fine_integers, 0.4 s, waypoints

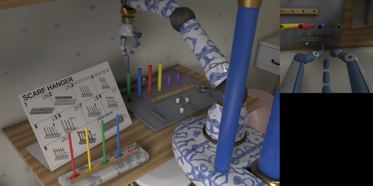R 679 12 240, 6 0 -100, 50 87 3, 24, tips 0 -20 146, 17 9 146, -18 10 147. Base. Camera -531 822 834, 70 -51 -49, -59 -81 0
67943,1213,24032,7935,29820,288,2368,0,-2007,14628,1687,939,14625,-1756,988,14684,0,0,0

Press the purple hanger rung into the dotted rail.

69927,-397,23486,7933,29731,265,2397,0,-2002,14630,1693,953,14622,-1746,967,14597,0,8,-1
